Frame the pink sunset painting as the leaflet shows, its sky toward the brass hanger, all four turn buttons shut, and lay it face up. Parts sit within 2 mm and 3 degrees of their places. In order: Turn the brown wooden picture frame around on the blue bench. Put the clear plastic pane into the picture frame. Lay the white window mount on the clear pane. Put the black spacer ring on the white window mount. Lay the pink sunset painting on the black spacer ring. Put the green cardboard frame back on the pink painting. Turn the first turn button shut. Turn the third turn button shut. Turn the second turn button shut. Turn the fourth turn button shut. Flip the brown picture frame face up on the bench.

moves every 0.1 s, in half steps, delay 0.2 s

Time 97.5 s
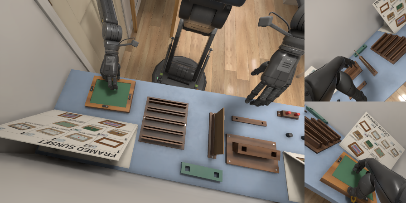C570 R460655337497597476486476404050t515514624i524579625m507579625r490540566l479539560e446602448 L592609309500600500535500594096t515512623i521394624m504394625r487393622l472396602e666602346

hold
hold
R501500498
hold
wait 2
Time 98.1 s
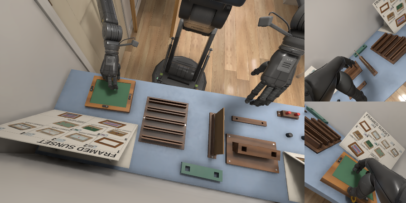C570 R461655337497597476486476404050t515514624i524579625m507579625r490540566l479539560e446602448 L592609308500600500535500594096t515512623i521394624m504394625r487393622l472396602e666602346

R505476494502500501500
R514454485
R537454463504500500500
R561470441
R569482434503500499500
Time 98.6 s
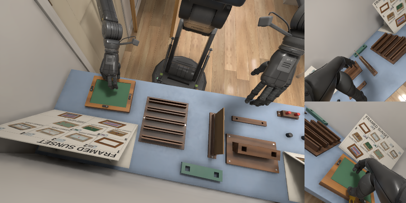C570 R462650335497597477486476404050t515514624i524579625m507579625r490540566l479539560e446601446 L592609309500600500535500594096t515512623i521394624m504394625r487393622l472396602e666602346

R565488437503500499500e531534421
R551490452502500501500
R533492470
R518496487
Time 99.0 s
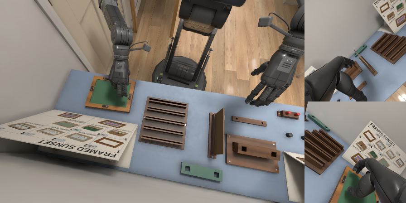C570 R476646322498598479486479403050t515514624i524579625m507579625r490540566l479539560e451609429 L592609308500600500535500594096t515512623i521394624m504394625r487393622l472396602e666602346

hold
hold
hold
hold
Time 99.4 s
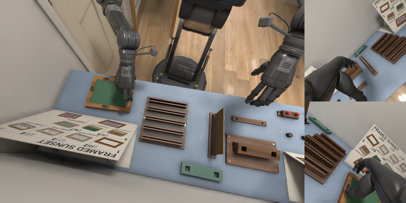C570 R480645318497598480486479403050t515514624i524579625m507579625r490540566l479539560e454611424 L592609308500600500535500594096t515512623i521394624m504394625r487393622l472396602e666602346

hold
Rt516506501i500511500m500504501r500500501
Rt542529493i502532495m500518502r499500517l500499504
Rt552551477i502550483m499551493r496527548l496507529
Rt536566460i502547476m498558485r492579546l488541544
Rt503563455i500527482m498546480r493598515l478576524
